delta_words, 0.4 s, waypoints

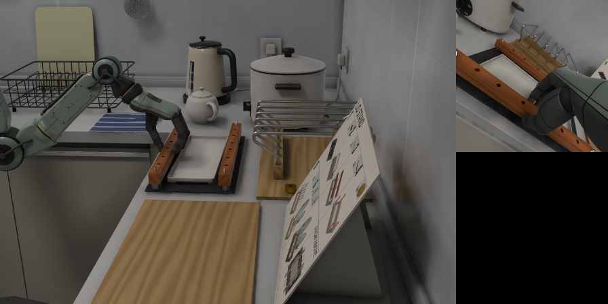R -168 535 1499, 11 99 -1, 99 -12 -6, 22, tips 20 35 149, 27 76 150, 5 77 149, -16 77 145. Base. Camera 583, -1 35 94, 100 1 0

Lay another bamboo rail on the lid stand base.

R right 0 tipaway 0 open 4t500498499i500502500m500502500r500501500
